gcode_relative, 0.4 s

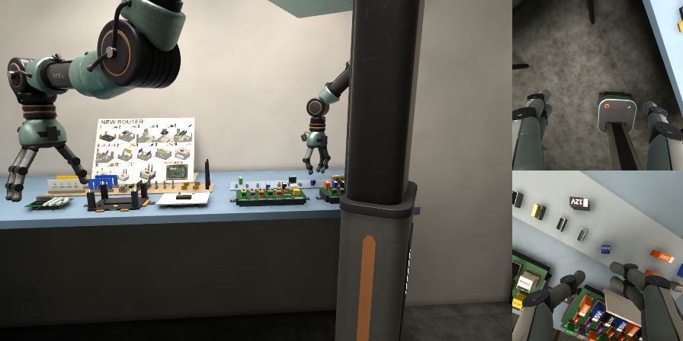R 191 -532 76, 1 0 -100, -42 -91 0, 34, tips 0 -26 145, 12 25 146, -12 25 146. L 545 237 156, 0 0 -100, 0 -100 0, 126, tips 0 75 145, 12 -74 147, -12 -74 147. Base. Camera -186 606 334, 48 -85 -21, -87 -49 -1

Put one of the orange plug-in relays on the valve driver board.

T1 G91 G1 X-61.9 Y-71.5 Z-12.8 A0.2 B-0.3 C-18.9 S34.3
